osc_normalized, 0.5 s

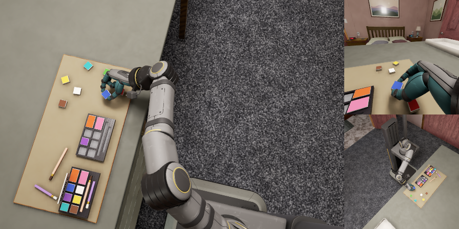R 498 -340 56, 42 55 -72, 79 -61 0, 11, tips 13 22 104, 13 52 106, 6 37 55. Base. Camera 241 -71 1048, 5 -24 -97, -97 -22 1

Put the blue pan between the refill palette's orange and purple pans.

[0.110, 0.419, -0.028, -0.058, 0.026, 0.562, 1.00, 0.000, 0.000, 0.000, 0.000, 0.000, 0.000, 0.000, 0.000, 0.000, 0.000, 0.000, 0.000]
